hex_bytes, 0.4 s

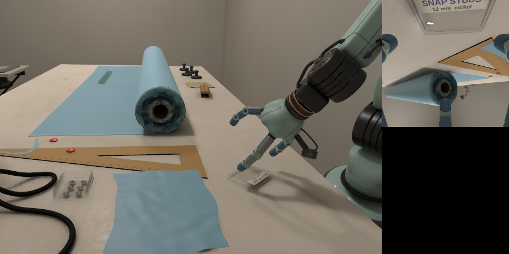R 152 277 671, -45 76 47, -89 -33 -31, 126, tips 0 -71 147, 62 36 147, -61 35 147. Camera 355, 1 33 94, 100 -3 0

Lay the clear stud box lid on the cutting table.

8F380190971F7617581C9800800800800800800800800800
